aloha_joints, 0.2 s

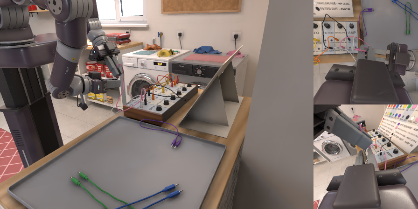R joints 20 69 26 119 -71 -89 -32, 355 -71 1023, 56 81 -20, 82 -57 -1, 15. L joints -43 23 33 123 9 -40 0, 365 -64 1065, 53 -36 -77, -55 -83 0, 10. Torso joints 879. Base. Camera 655 -825 1286, -16 89 -42, 99 16 -3
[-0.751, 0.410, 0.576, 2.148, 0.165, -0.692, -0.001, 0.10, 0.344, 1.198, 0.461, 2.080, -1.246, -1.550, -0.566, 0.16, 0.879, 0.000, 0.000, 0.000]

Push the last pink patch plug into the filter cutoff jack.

[-0.748, 0.409, 0.576, 2.147, 0.162, -0.692, -0.001, 0.00, 0.349, 1.195, 0.464, 2.084, -1.244, -1.548, -0.575, 0.16, 0.879, 0.000, 0.000, 0.000]
